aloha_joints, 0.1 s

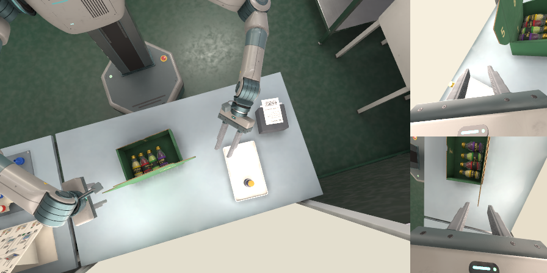R joints 95 22 -89 64 -85 97 -49, 739 -171 258, -5 0 -100, 100 3 -5, 50. L joints 48 57 -49 98 -99 41 -42, 740 301 169, 63 -54 -56, -78 -51 -38, 50. Torso joints 735. Base. Camera 798 203 1132, -14 5 -99, 34 94 0
[0.829, 1.002, -0.857, 1.705, -1.727, 0.714, -0.729, 0.39, 1.661, 0.391, -1.545, 1.124, -1.489, 1.697, -0.861, 0.39, 0.735, 0.000, 0.000, 0.000]

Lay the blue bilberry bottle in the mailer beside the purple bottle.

[0.833, 0.937, -0.794, 1.469, -1.616, 0.654, -0.709, 0.39, 1.662, 0.391, -1.546, 1.124, -1.489, 1.697, -0.861, 0.39, 0.735, 0.000, 0.000, 0.000]
